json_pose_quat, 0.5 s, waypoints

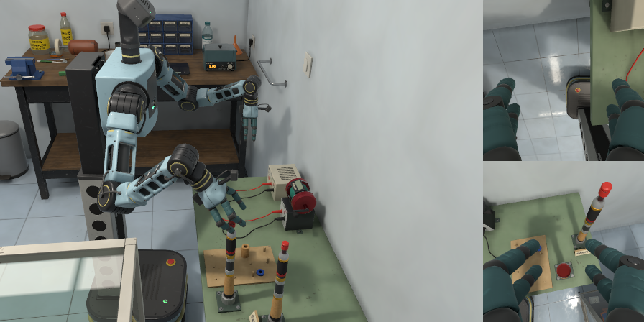R 412 -545 1078, 64 -3 -77, -6 -100 0, 54, tips 19 -36 131, 19 34 132, -19 37 131, -19 -37 131. L 497 254 930, 0 0 -100, 0 -100 0, 112, tips 19 66 131, 19 -66 131, -19 -66 131, -19 66 131. Base. Camera 356 -1455 1810, 6 85 -52, 100 -4 5
{"right": {"position": [0.412, -0.545, 1.078], "rotation": [0.008, 0.940, -0.027, 0.340], "gripper": 0.054, "thumb": [0.019, -0.036, 0.131], "index": [0.019, 0.034, 0.132], "middle": [-0.019, 0.037, 0.131], "ring": [-0.019, -0.037, 0.131]}, "left": {"position": [0.497, 0.254, 0.930], "rotation": [0.000, -1.000, 0.000, 0.001], "gripper": 0.112, "thumb": [0.019, 0.066, 0.131], "index": [0.019, -0.066, 0.131], "middle": [-0.019, -0.066, 0.131], "ring": [-0.019, 0.066, 0.131]}, "base": [0.000, 0.000, 0.000]}

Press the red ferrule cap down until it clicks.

{"right": {"position": [0.356, -0.542, 1.099], "gripper": 0.075, "thumb": [0.019, -0.045, 0.131], "index": [0.019, 0.046, 0.131], "middle": [-0.019, 0.046, 0.131], "ring": [-0.019, -0.046, 0.132]}}
